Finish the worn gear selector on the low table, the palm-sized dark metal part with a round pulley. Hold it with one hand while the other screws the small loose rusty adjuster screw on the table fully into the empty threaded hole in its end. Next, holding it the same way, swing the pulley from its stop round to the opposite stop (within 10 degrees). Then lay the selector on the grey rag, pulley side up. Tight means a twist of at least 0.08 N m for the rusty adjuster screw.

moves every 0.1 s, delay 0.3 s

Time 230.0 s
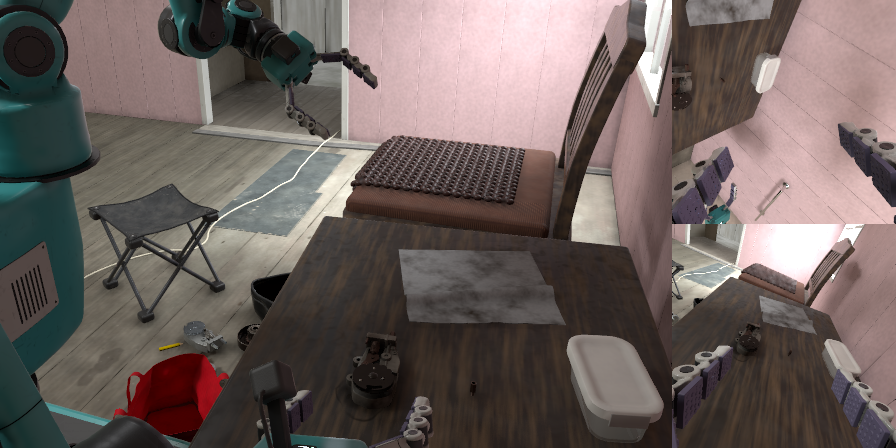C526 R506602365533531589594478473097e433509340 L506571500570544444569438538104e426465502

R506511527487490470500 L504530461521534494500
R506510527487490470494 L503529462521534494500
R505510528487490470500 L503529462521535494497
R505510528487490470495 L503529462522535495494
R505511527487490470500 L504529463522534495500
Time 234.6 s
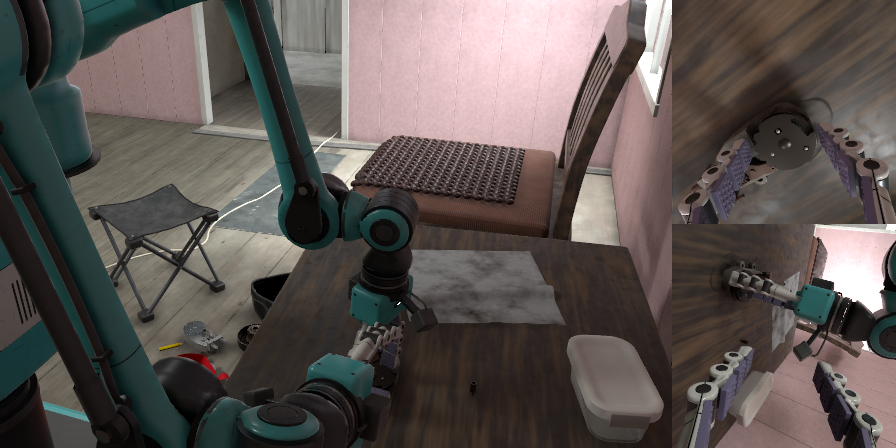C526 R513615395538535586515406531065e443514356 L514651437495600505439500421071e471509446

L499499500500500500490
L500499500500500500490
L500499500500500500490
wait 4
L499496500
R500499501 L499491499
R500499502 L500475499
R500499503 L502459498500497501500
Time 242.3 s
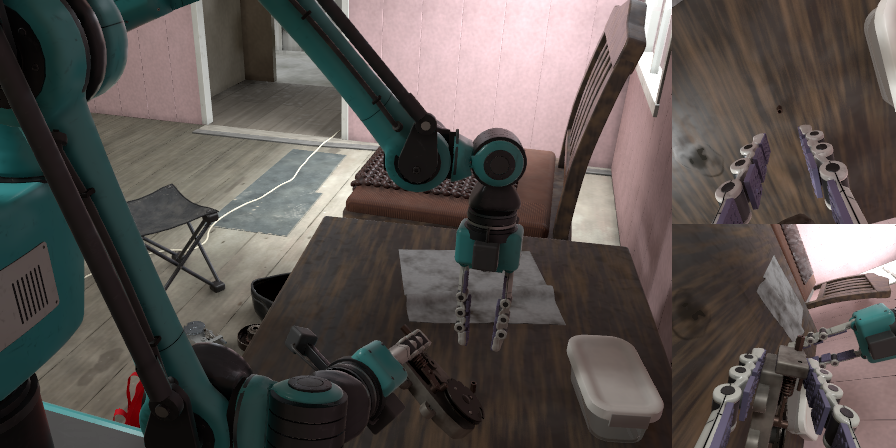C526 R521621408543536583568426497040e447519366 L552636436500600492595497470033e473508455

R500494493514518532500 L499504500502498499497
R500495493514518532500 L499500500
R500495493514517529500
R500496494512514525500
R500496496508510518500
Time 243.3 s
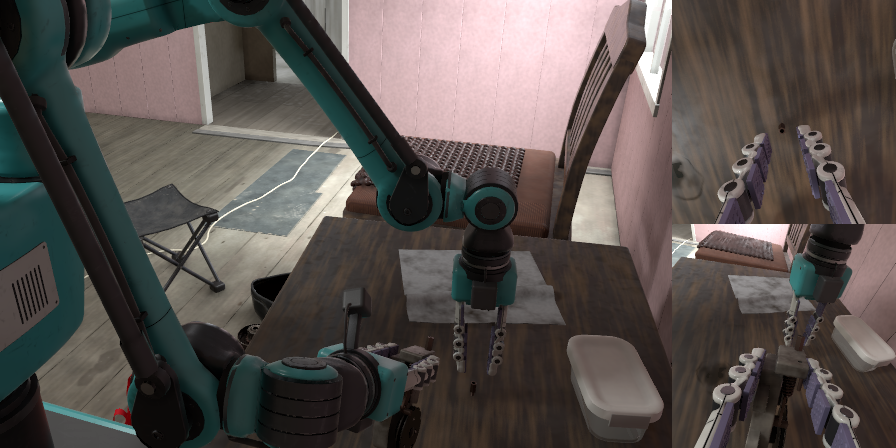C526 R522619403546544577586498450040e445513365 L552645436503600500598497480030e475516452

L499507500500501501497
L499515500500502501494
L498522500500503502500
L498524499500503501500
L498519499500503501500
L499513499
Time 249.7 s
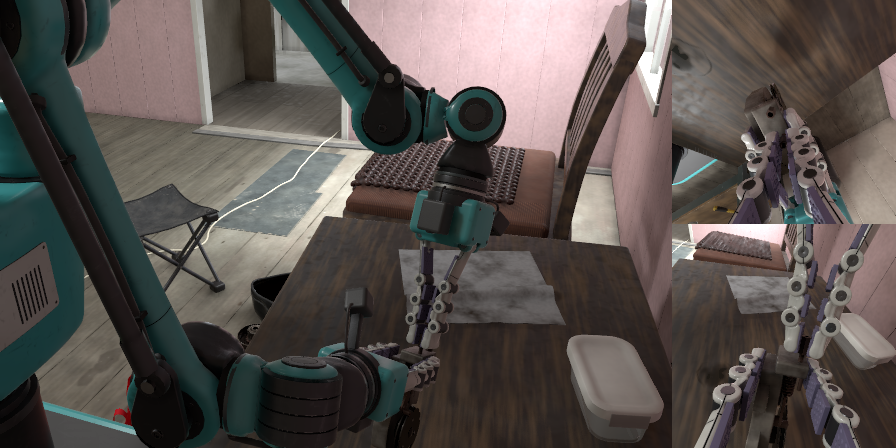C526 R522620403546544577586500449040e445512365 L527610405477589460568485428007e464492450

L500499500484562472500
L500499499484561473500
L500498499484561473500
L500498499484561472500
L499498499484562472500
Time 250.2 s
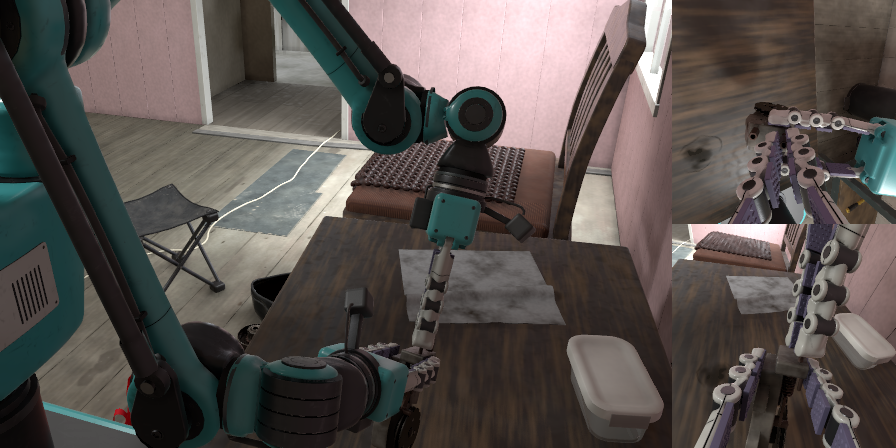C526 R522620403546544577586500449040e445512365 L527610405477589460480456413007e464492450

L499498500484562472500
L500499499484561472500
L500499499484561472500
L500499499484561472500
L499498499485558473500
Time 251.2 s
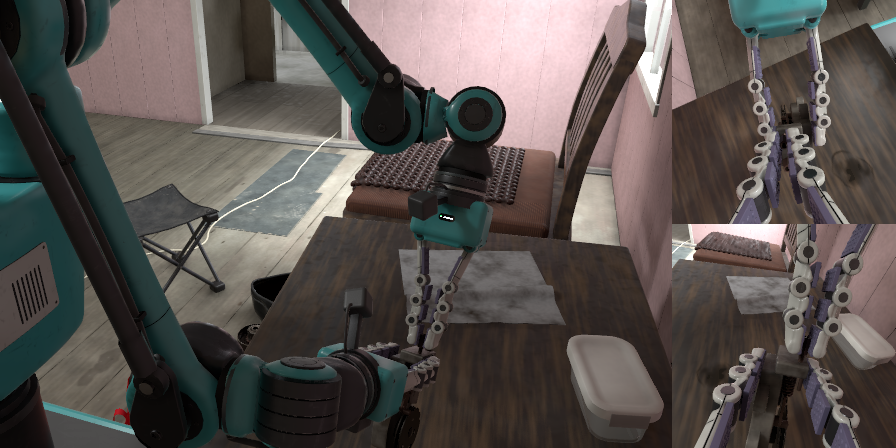C526 R522619403546544577586500449040e445512365 L527610405477589460412499548007e464491450

hold
hold
L499498500500500500510
L499498500500500500509
hold
hold
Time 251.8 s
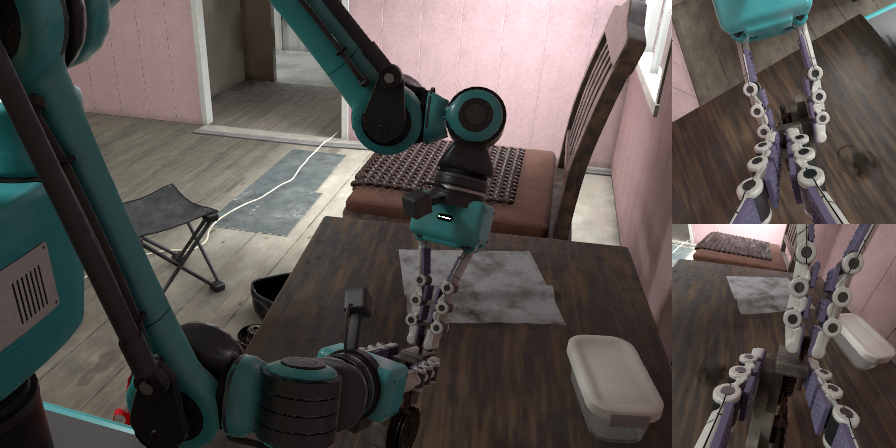C526 R522619403546544577586500449040e445512365 L527610405477589460415502553007e464492450

L499498500503488505500
L500498499508469514500
L500497499512451522500
L499498500515440527500
L499498500517435529500
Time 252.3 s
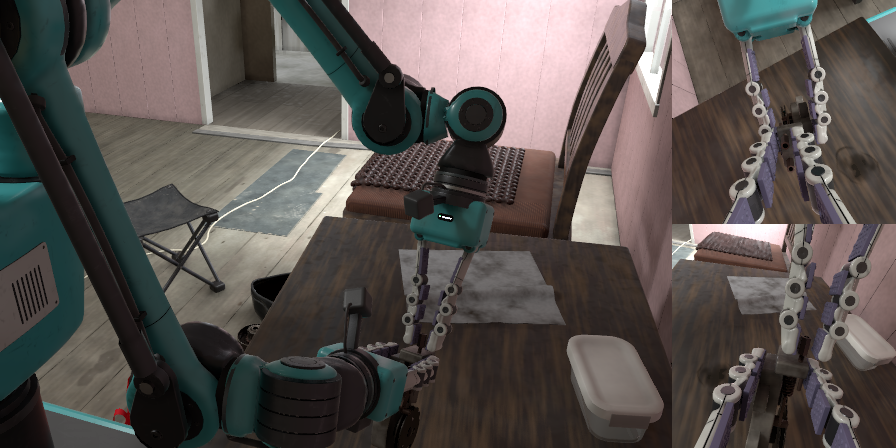C526 R522619403546543577586499449040e445512365 L527610405477589460412499547016e464492450

L499498500517434529500
L499498500517434529500
L499498500517434529500
L499498500517433530500
L499498500517433530500
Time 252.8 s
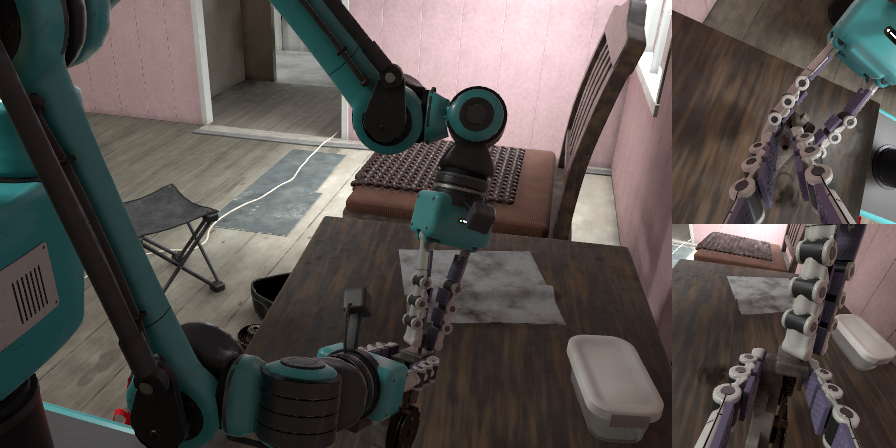C526 R522619403546543577586499449040e445512365 L527610405477589460420460456016e464491450

L499498500517433530500
L499498500517434530500
L499498500517434530500
L500498500517433529500
L500499500517433529500
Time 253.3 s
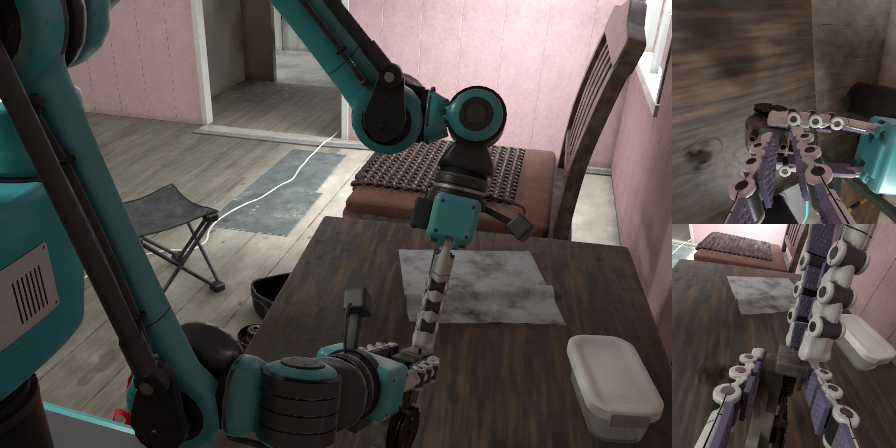C526 R522619403546543577586499449040e445512365 L527610405477589460498459409016e464491450

L499498500517433529500
L499498500517434530500
L499498500517434530500
L499498500517433530500
L499499500517433529500
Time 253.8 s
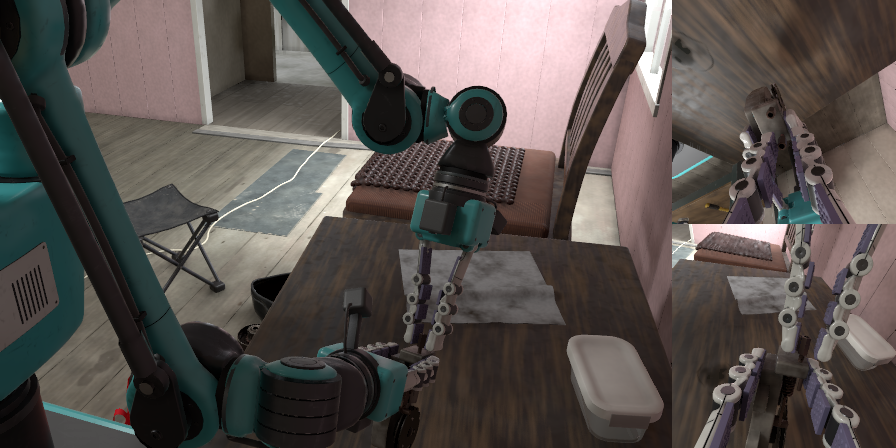C526 R522619403546543577586499449040e445512365 L527610405477589460583497445016e464491450

L499498500514444524500
L499498500509464515500
hold
hold
L499499500500499501484
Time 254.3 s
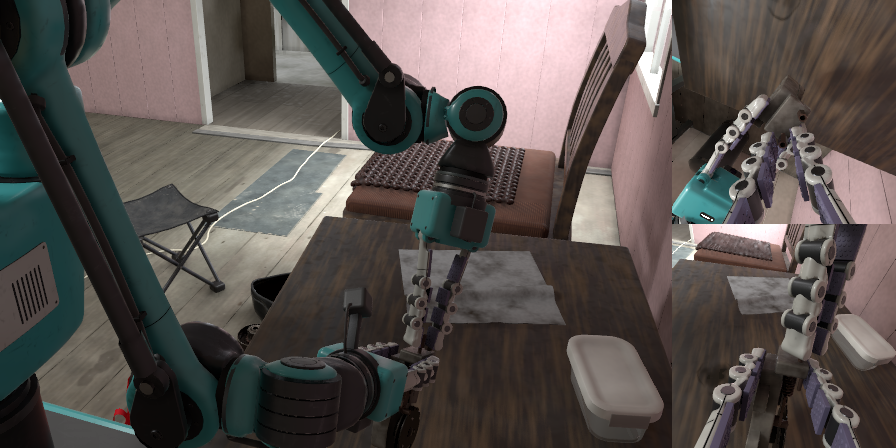C526 R522619403546543577586499449040e445512365 L527610405477589460588536530016e464492450

hold
L500498500500500500500
hold
hold
L499498500
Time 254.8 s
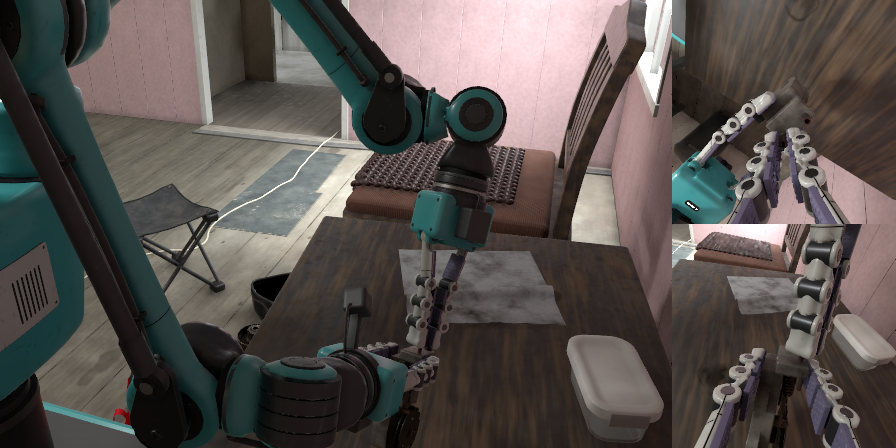C526 R522619403546544577586499449040e445512365 L527610405477589460583539539007e464492450

L499498500497511495500
L499498500492531486500
L499498500487549478500
L500498500485560473500
L500498500484565471500
L500498500483566470500
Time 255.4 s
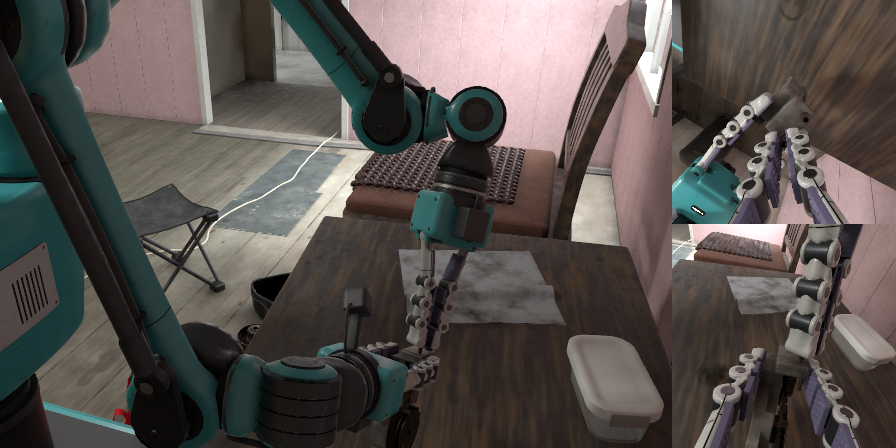C526 R522619403546543577586499449040e445512365 L527610405477589460592533521007e464491450

L500498500483567470500
L500498500483566470500
L500498500483566470500
L500498500483566470500
L500498500483567470500
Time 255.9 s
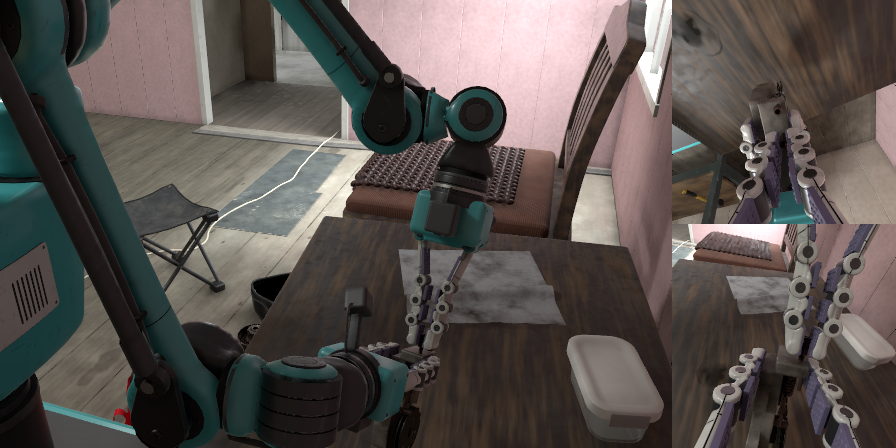C526 R522619403546544577586500449040e445512365 L527610405477589460582495443007e464491450

L500498500483567470500
L500498499483567470500
L500498499483567470500
L500498499483566470500
L500498499483566470500
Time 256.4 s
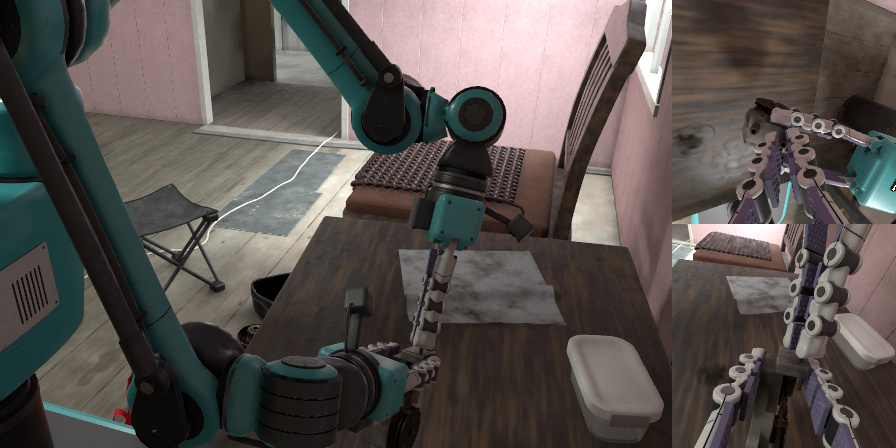C526 R522619403546544577586500449040e445512365 L527610405477589460495458409007e464491450

L500498499482566470500
L500498499482567470500
L500498499483567470500
L500498499483567470500
L500498499486555475500
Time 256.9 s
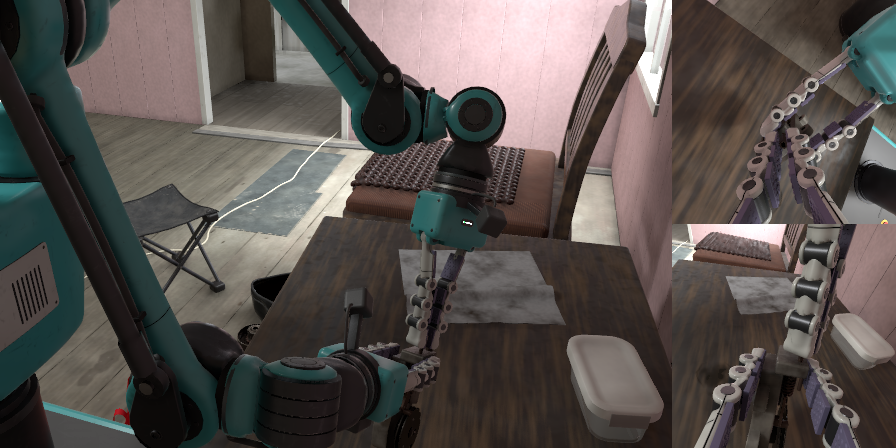C526 R522619403546543577586500449040e445512365 L527610405477589461413463466007e464491450

L499498499490536484500
L499498499495517492510
L499498499498506497509
hold
hold
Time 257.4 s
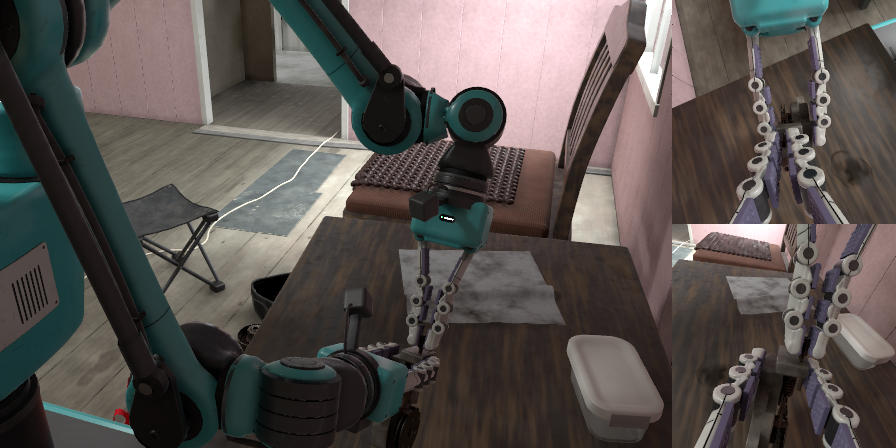C526 R522619403546543577586500449040e445512365 L527611405477589461412499548007e464492450

hold
hold
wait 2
L499498500505480509500
L499497501510459519500
L499497501515443526500
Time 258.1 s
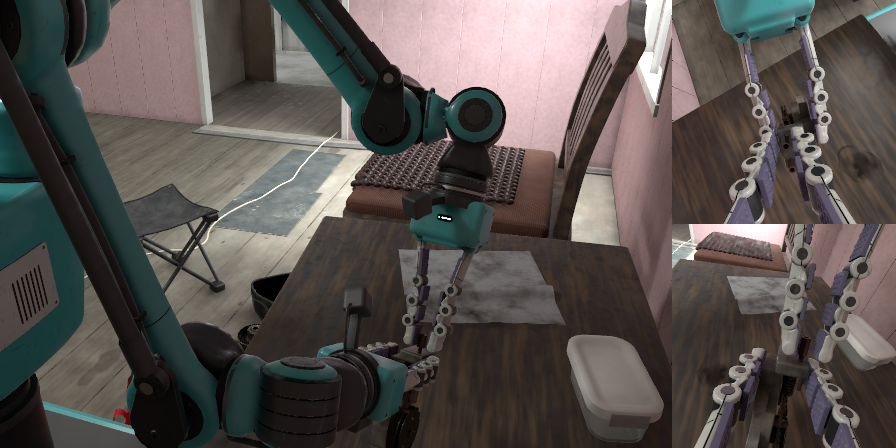C526 R522619403546543577586499449040e445512365 L527611405478589460415502552016e464492450

L500498500516436529500
L500498500517434529500
L499498500517434529500
L499498500517434530500
L499498500517434530500
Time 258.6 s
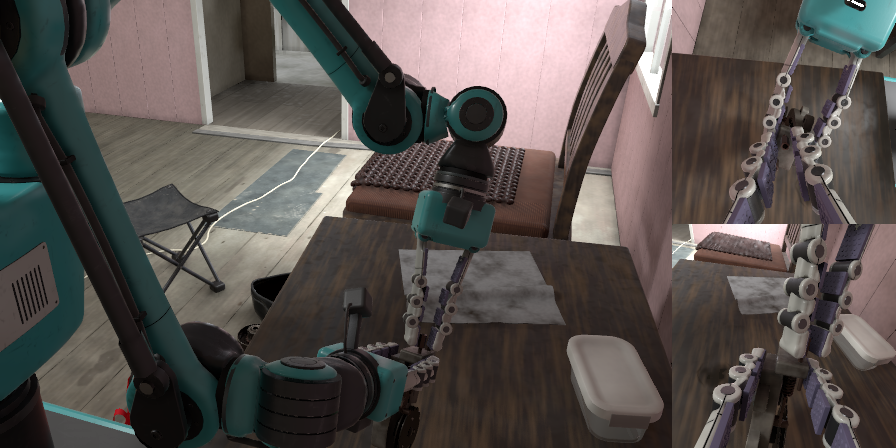C526 R522619403546543577586499449040e445512365 L527610405477589460404472492016e464492450

L499498500517433530500
L499498500517433530500
L499498500517433530500
L499498500517434529500
L499499500517434529500
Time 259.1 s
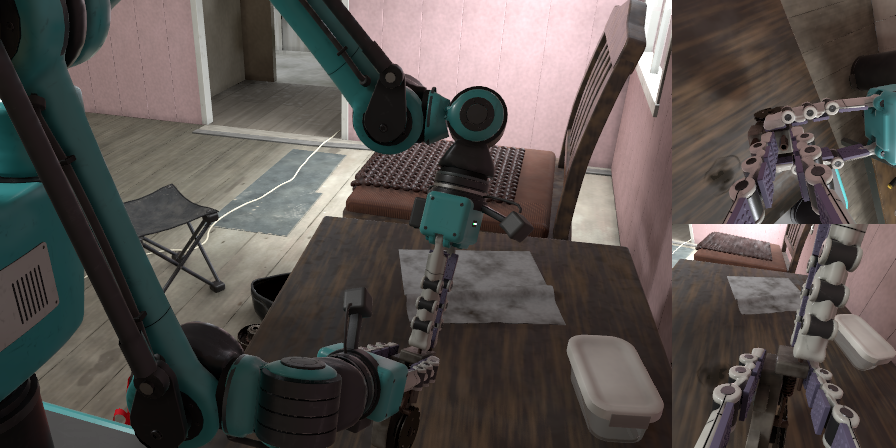C526 R522619403546543577586499449040e445512365 L527610405477589460468454417016e464492450

L499498500517434530500
L499498500517433530500
L500498500517433530500
L499498500517433530500
L499498500517434529500
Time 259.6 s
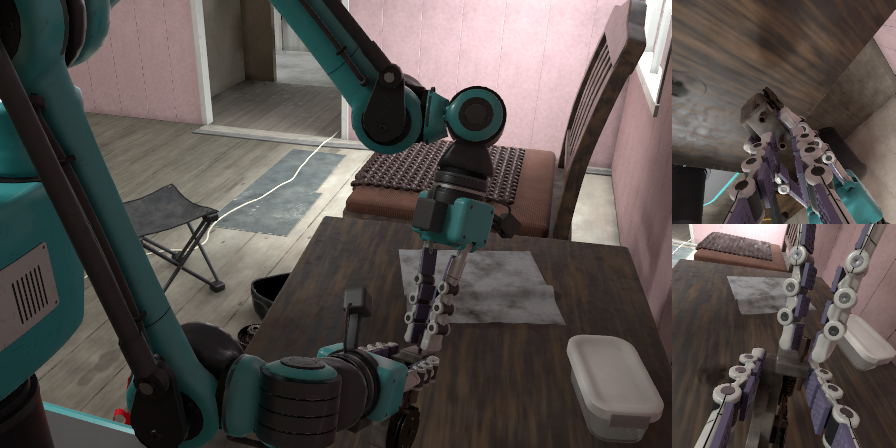C526 R522619403546543577586499449040e445512365 L527610405477589460563483425016e464491450

L499499500517434529500
L499499500516437528500
L499498500512454521500
L499498500507474512500
hold
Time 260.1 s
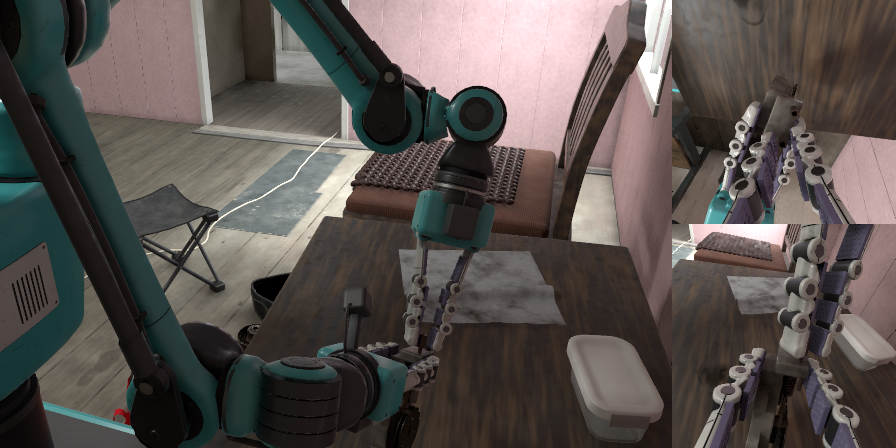C526 R522619403546543577586499449040e445512365 L527610405477589460596528508016e464491450

L499498500501497501484
hold
hold
hold
hold
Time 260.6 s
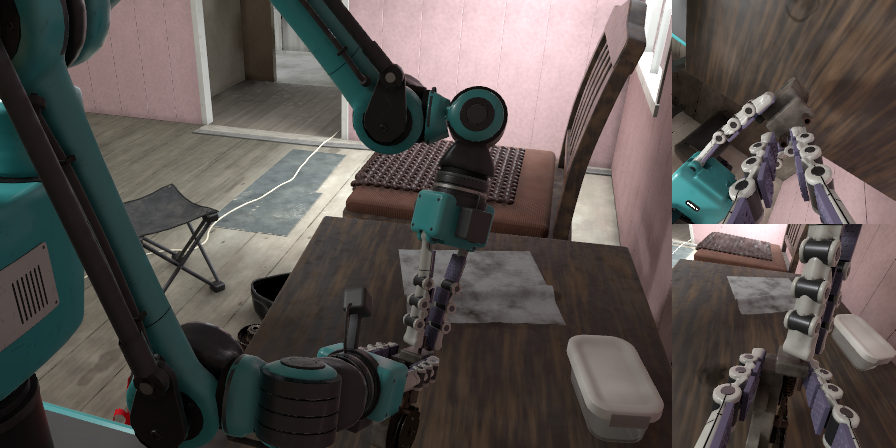C526 R522619403546543577586499449040e445512365 L527610405477589460583539539016e464492450

hold
L500498500499503498500
L500498500495520491500
L499498500489540482500
L499499500486556475500
L499499500484563472500
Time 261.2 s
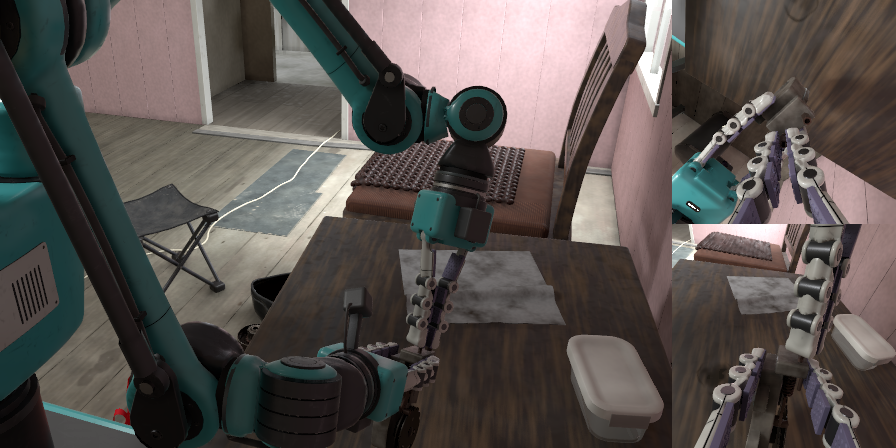C526 R522619403546543577586499449040e445512365 L527610405477589460587537534007e464491450

L500498500483566471500
L500498500483566470500
L500498500483567470500
L500499500483567470500
L500499499483567470500
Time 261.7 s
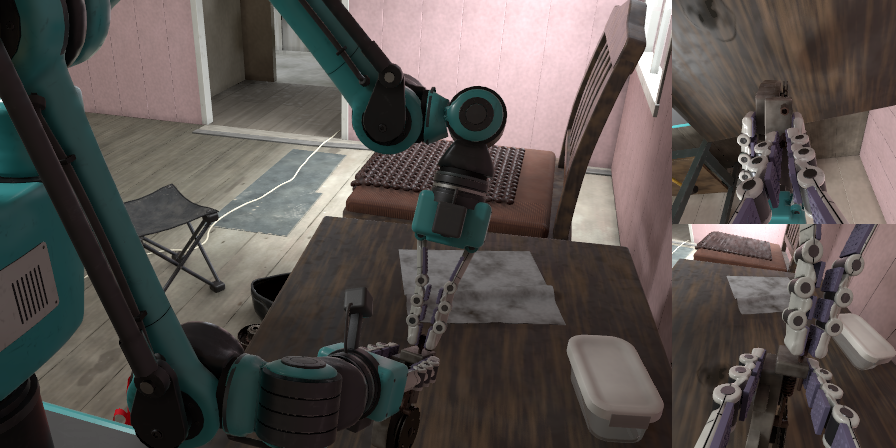C526 R522619403546544577586500449040e445512365 L527610405477589461591505459007e464492450

L500499499483566470500
L500498499483566470500
L500498499483567470500
L500498499483567470500
L500499499482567471500
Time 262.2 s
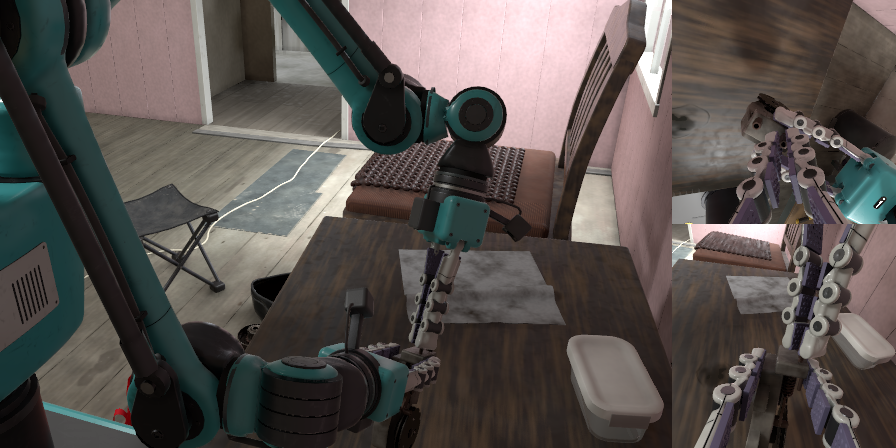C526 R522620403546544577586500449040e445512365 L527610405477589461516463408007e464492450

L500499499482566471500
L500498499482566470500
L500498499483566470500
L499498499483567470500
L499498499483567470500
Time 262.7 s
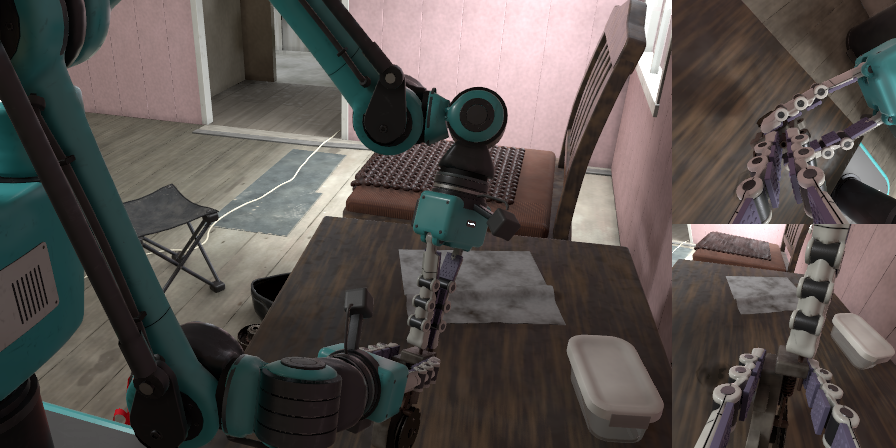C526 R522619403546544577586500449040e445512365 L527610405477589460425458450007e464492450

L499498499483563472500
L499498499487546479500
R499498501 L499498499493526488510
L499498499497511495509
hold
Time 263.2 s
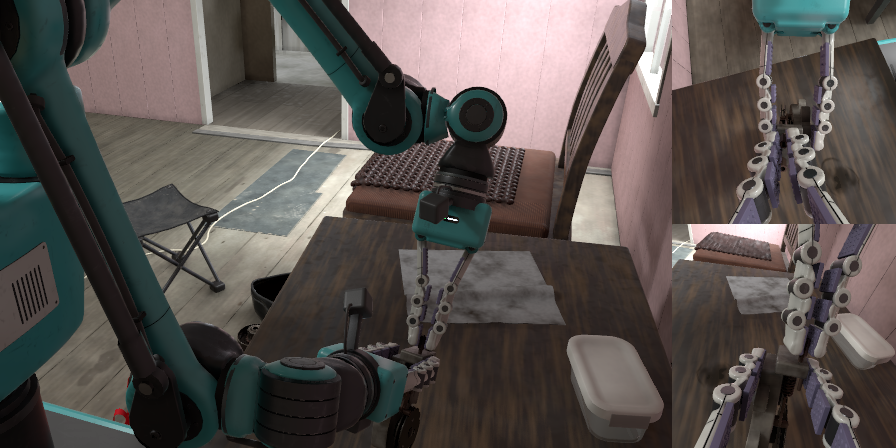C526 R522619403546543577586500449040e445512365 L527610405477589461408494539007e464492450

hold
hold
hold
L500498500505479509500
L500498501511458518500
L500498501515442526500
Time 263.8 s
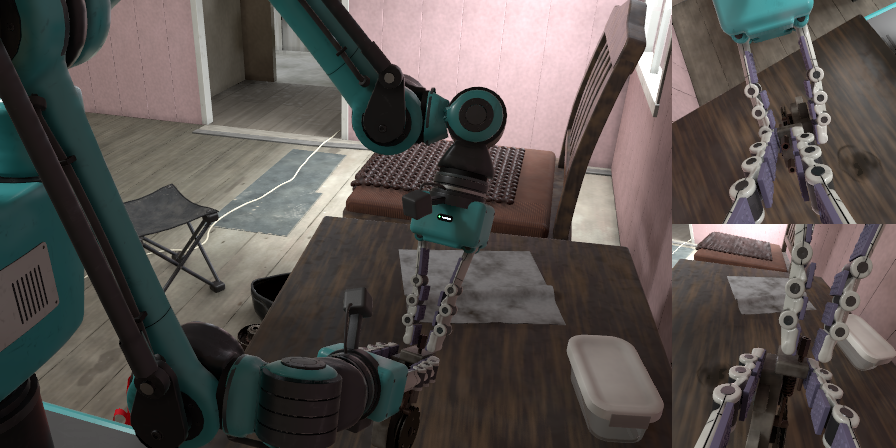C526 R522620403546543577586499449040e445513365 L527610405477589460415502553016e464492450

L499498500516436528500
L499498500516434529500
L499498500517434529500
L499498500517434530500
L499498500517434530500
